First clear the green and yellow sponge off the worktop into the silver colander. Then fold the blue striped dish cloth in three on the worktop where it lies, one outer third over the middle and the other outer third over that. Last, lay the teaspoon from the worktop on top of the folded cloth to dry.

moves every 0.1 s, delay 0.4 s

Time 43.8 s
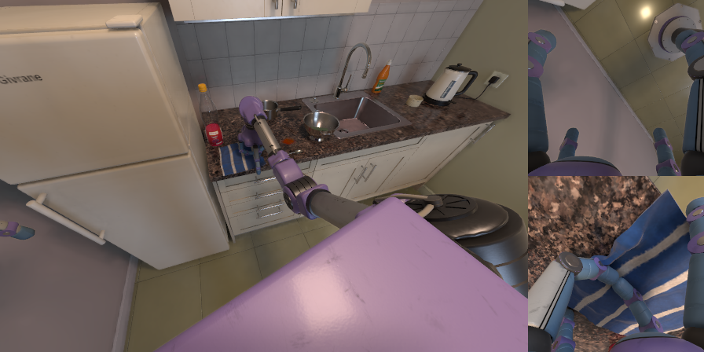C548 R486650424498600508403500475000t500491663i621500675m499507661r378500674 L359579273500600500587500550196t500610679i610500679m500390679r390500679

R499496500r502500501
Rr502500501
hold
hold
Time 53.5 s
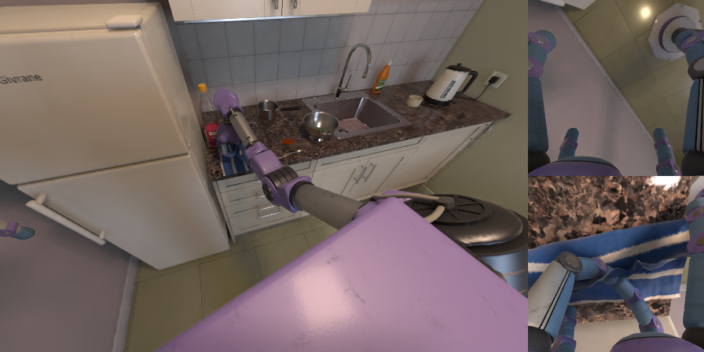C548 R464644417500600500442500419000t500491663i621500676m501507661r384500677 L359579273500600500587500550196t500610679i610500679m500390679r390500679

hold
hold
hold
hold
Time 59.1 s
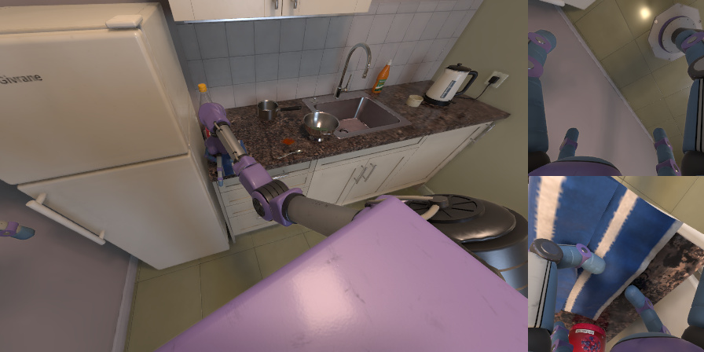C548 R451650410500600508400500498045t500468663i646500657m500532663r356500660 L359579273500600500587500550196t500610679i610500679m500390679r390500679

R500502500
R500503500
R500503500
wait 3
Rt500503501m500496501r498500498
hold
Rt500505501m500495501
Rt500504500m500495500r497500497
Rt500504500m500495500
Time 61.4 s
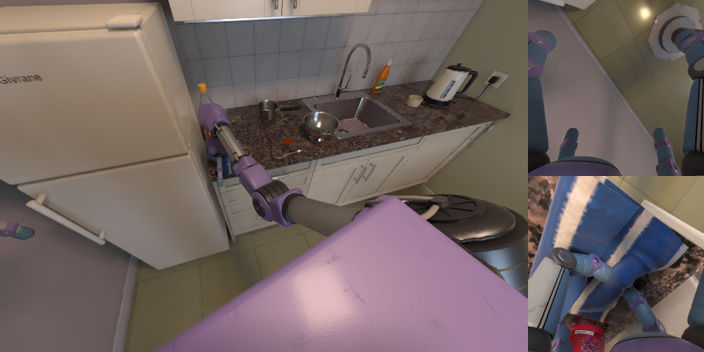C548 R451651410500600509400500498010t500486661i646500657m500515662r358500661 L359579273500600500587500550196t500610679i610500679m500390679r390500679

Rt500499501m500495501
Rt500503498i498500501m500494496
Rt500510492i493500506m500485488r500500499
R501504500t500516487i492500506m500478480r503500503
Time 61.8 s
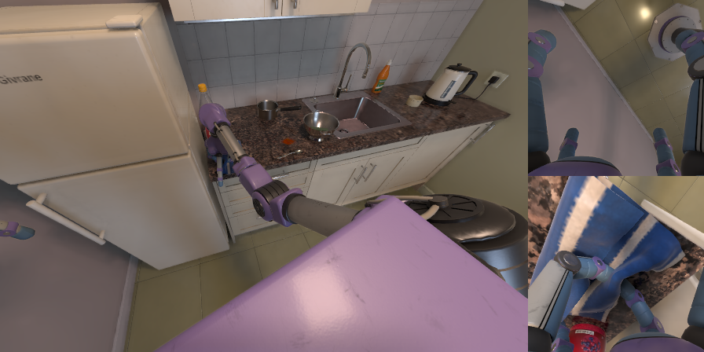C548 R451651410500600509400500498001t500490662i646500657m500510663r358500661 L359579273500600500587500550196t500610679i610500679m500390679r390500679

Rt500516487i492500506m500476479r506500505
Ri492500506r506500504
R501502500i492500505r507500505
Ri492500505r505500504
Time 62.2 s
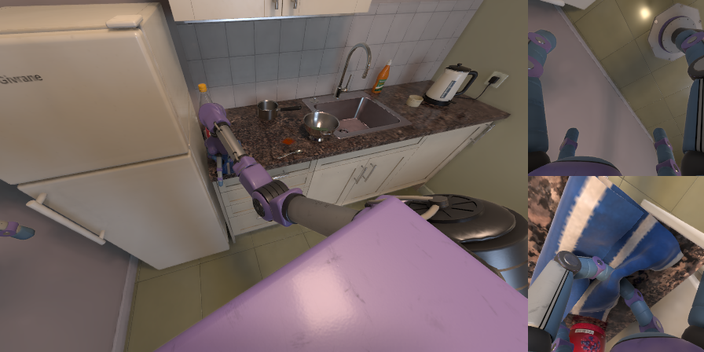C548 R451651410500600509400500498000t500490662i644500659m500509663r359500662 L359579273500600500587500550196t500610679i610500679m500390679r390500679

R501503500i492500505r507500504
Ri493500504r504500502
Ri493500504r501500500
R501503499i493500504r497500498
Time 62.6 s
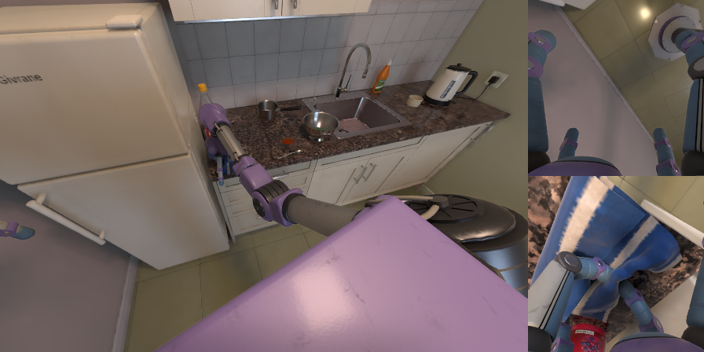C548 R451651410500600509400500498000t500491662i633500667m500509662r367500668 L359579273500600500587500550196t500610679i610500679m500390679r390500679

R502504499i494500503
Ri494500503
Ri495500503
Ri497500502
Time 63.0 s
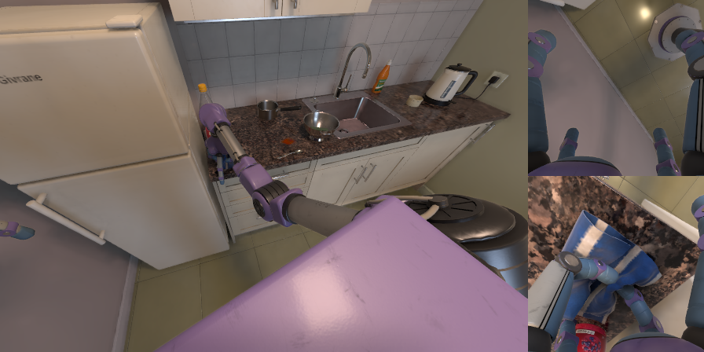C548 R451651411500600509400500498000t500491662i624500672m500509662r375500673 L359579273500600500587500550196t500610679i610500679m500390679r390500679

hold
R502503500
hold
R502504499
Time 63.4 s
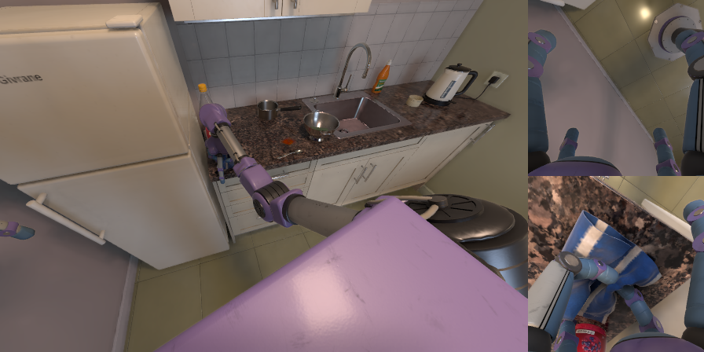C548 R452651410499600509400500498000t500491662i617500676m500509662r374500673 L359579273500600500587500550196t500610679i610500679m500390679r390500679

hold
hold
hold
R501499499503500500500
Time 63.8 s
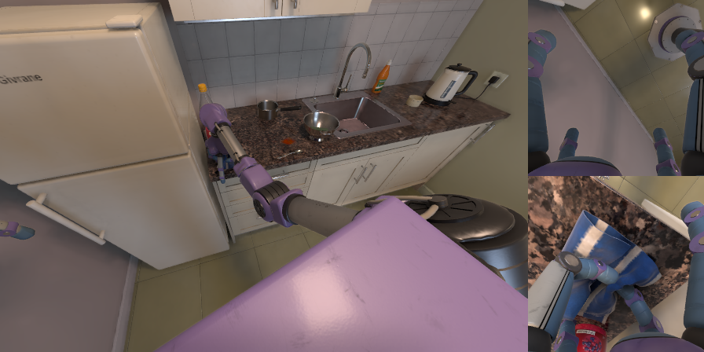C548 R452651410499600509400500498000t500491662i616500677m500509662r374500673 L359579273500600500587500550196t500610679i610500679m500390679r390500679

R502497497505500500500
R502494496507500500500
R503493495507500500500
R506495492505500500500
R509497489503500500500
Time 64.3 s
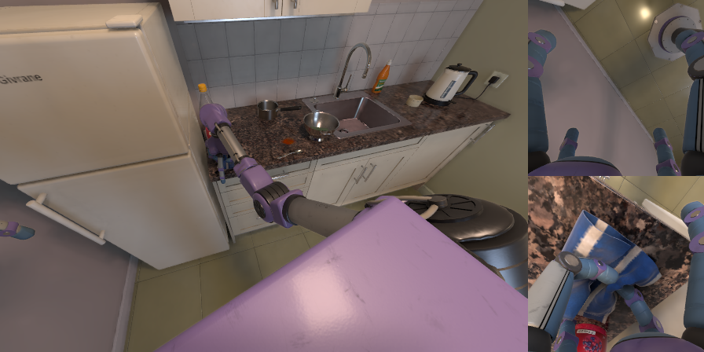C548 R452651410500599511400500498000t500491662i616500677m500509662r375500673 L359579273500600500587500550196t500610679i610500679m500390679r390500679

R510499488502500500500
R509499488502500499500
R509500489
R508500490
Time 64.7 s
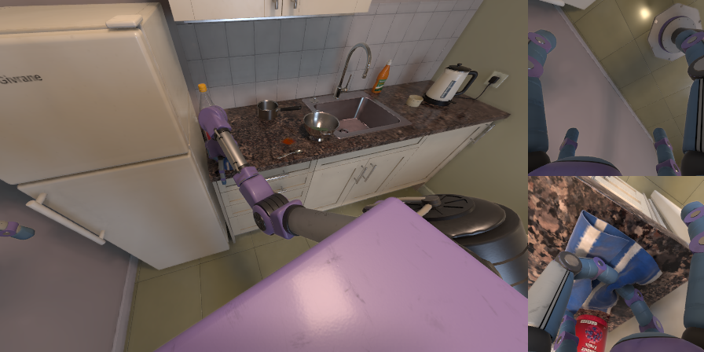C548 R454648408499598520400499498000t500491662i616500677m500509663r375500674 L359579273500600500587500550196t500610679i610500679m500390679r390500679

R506500494500501500500
hold
hold
hold
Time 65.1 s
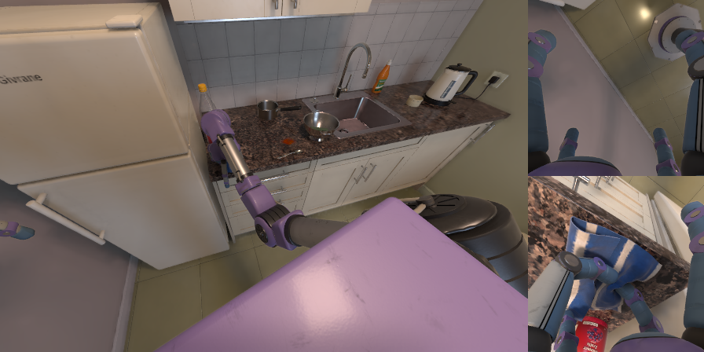C548 R458647403499597523400500498000t500491662i616500677m500509663r375500674 L359579273500600500587500550196t500610679i610500679m500390679r390500679

hold
R500502504498499500500
R501503508495499499500
R502503511493500499500
